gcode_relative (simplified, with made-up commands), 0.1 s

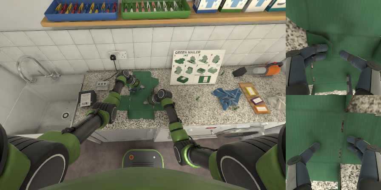R 527 -70 21, 27 1 -96, 14 -99 3, 71, tips 0 -45 145, 12 43 146, -12 45 145. L 645 48 24, 6 -10 -99, 0 -99 10, 27, tips 0 22 130, 12 -20 130, -12 -25 130. Base. Head 0 60. Camera 97 0 895, 50 0 -87, 0 -100 0

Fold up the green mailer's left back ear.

T1 G91 G1 X0.0 Y0.0 Z0.0 A0.0 B0.0 C0.0 S70.5
T2 G91 G1 X1.4 Y8.2 Z3.4 A0.6 B0.8 C0.0 S18.9
T2 M100 (thumb) 0.0 -1.7 0.0
T2 M100 (index) 0.0 1.6 0.0
